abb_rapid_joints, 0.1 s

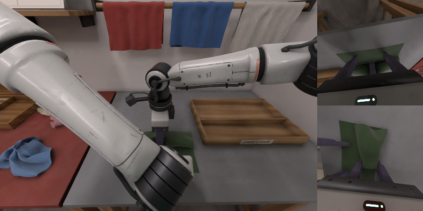R joints 110 9 -111 85 -69 74 -20, 462 -4 18, 1 0 -100, 100 1 1, 48. L joints 125 -1 -115 127 -103 68 -50, 369 -5 21, 53 0 -85, 0 100 0, 99. Torso joints 209. Base. Camera 157 0 413, 80 0 -60, 0 -100 0
T_ROB_R: MoveAbsJ [109.6,8.9,-111.4,85.5,-68.8,74.2,-20.4], vmax, fine, tool0;
T_ROB_R: g_MoveTo 47.7;
T_ROB_L: MoveAbsJ [125.3,-0.7,-115.4,127.2,-103.1,68.0,-50.2], vmax, fine, tool0;
T_ROB_L: g_MoveTo 99.5;
Set_torso [209.5];
Set_base [0.0,0.0,0.0];

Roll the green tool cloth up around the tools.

T_ROB_R: g_MoveTo 47.5;
T_ROB_L: MoveAbsJ [125.0,-1.0,-115.7,127.2,-103.6,67.9,-49.8], vmax, fine, tool0;
Set_base [0.2,0.0,0.0];
